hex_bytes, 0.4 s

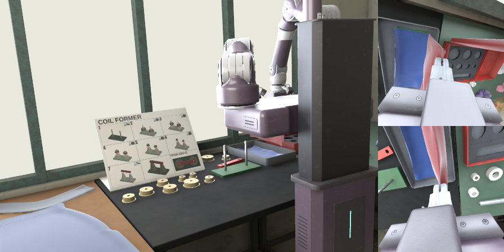R 395 269 1507, 0 100 -1, 88 0 48, 2. L 313 268 1662, 24 93 28, 82 -35 45, 2. Base. Camera 460, -1 18 98, 100 7 0

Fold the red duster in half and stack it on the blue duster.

813811811800800800FDB80480681A800800800FFF800800800
